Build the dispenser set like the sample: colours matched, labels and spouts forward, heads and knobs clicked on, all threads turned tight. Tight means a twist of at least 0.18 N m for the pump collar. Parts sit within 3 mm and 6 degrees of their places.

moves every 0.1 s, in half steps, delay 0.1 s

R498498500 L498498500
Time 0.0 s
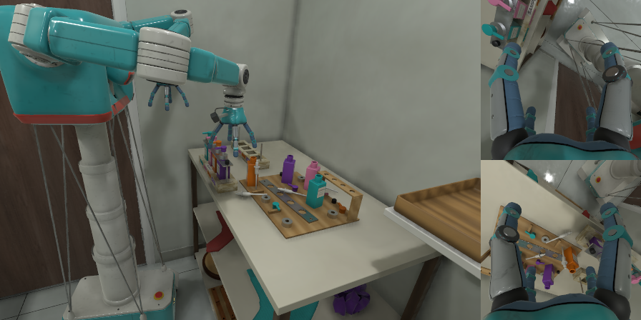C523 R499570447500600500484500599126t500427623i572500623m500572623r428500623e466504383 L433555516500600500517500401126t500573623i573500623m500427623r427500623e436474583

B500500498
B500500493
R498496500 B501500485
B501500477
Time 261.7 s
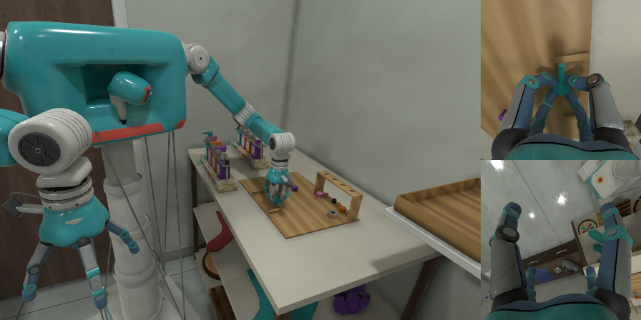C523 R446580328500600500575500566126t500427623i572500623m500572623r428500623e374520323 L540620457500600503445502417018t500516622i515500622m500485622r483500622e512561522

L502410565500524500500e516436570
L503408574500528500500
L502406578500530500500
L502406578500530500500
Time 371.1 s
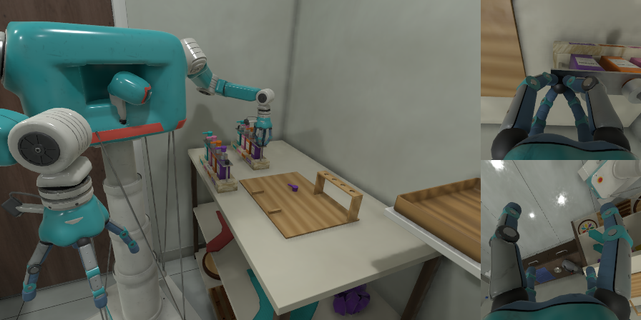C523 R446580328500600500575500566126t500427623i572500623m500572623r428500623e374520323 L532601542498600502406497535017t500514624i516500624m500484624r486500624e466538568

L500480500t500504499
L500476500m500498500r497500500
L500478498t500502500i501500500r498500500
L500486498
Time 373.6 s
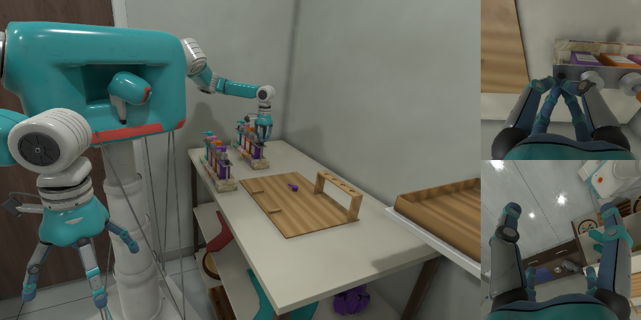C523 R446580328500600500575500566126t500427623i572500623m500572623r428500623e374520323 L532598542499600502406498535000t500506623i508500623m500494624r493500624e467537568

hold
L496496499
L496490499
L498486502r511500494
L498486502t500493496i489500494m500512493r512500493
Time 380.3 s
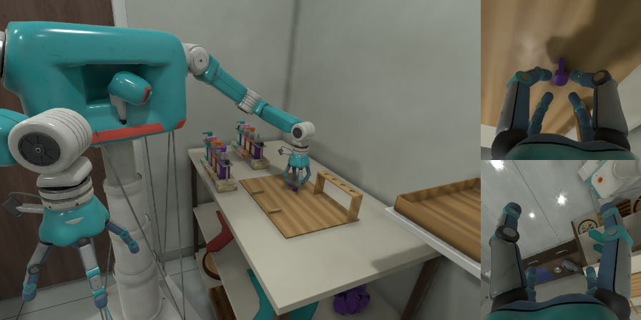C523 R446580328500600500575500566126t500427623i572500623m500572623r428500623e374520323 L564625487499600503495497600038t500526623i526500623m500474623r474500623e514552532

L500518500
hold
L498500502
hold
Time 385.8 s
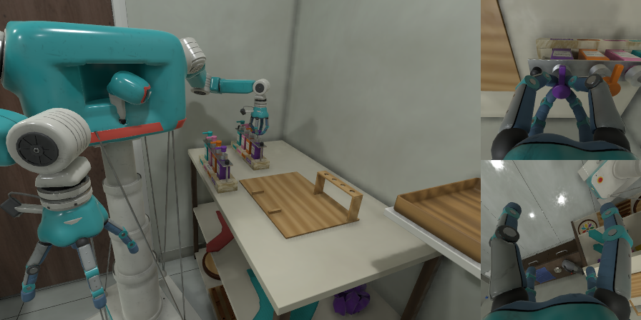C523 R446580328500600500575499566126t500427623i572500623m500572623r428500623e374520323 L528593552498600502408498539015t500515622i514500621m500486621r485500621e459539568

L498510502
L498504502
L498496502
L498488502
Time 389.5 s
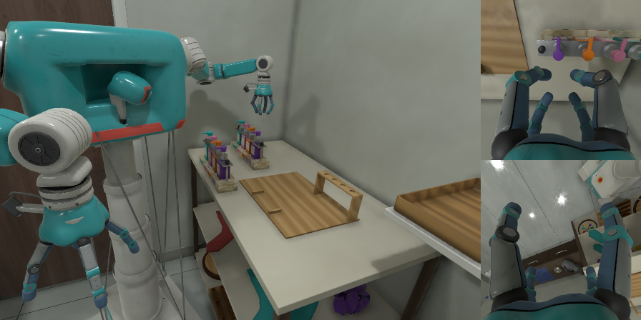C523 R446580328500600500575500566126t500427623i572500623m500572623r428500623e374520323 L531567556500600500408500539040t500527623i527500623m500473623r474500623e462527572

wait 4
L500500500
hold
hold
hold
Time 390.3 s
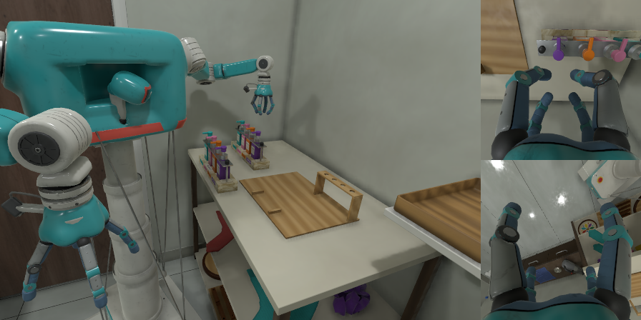C523 R446580328500600500575500566126t500427623i572500623m500572623r428500623e374520323 L531567556499600500408500539040t500527623i527500623m500473623r474500623e462527572

hold
hold
hold
hold
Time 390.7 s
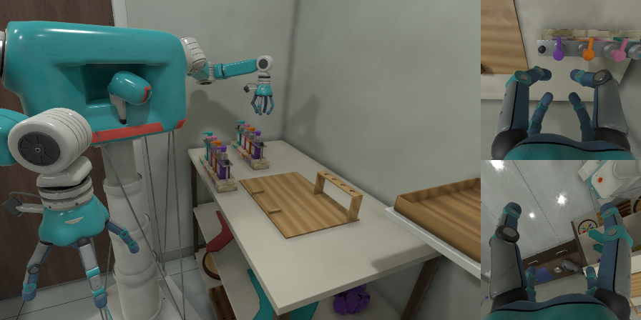C523 R446580328500600500575500566126t500427623i572500623m500572623r428500623e374520323 L531567556499600500408500539040t500527623i527500623m500473623r474500623e462527572

hold
hold
hold
hold
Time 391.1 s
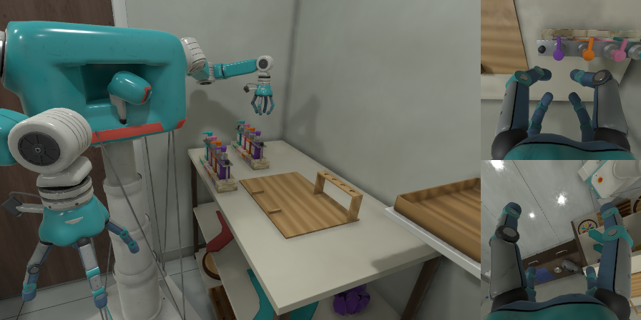C523 R446580328500600500575500566126t500427623i572500623m500572623r428500623e374520323 L531567556499600500408500539040t500527623i527500623m500473623r474500623e462527572

done
